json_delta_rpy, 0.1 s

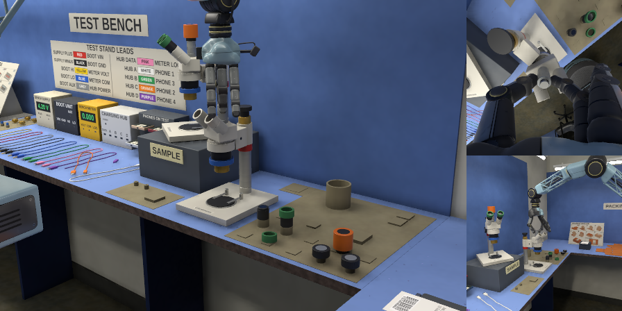R 856 23 303, -2 -2 -100, -78 -62 2, 21, tips 0 -24 176, 30 101 174, 0 21 178, -30 94 176. Base. Camera -322 -855 599, 78 56 -29, 58 -82 -2

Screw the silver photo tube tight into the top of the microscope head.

{"arm": {"rotation": {"roll": 0.0, "pitch": 0.0, "yaw": 3.2}, "grip": 0.04}}
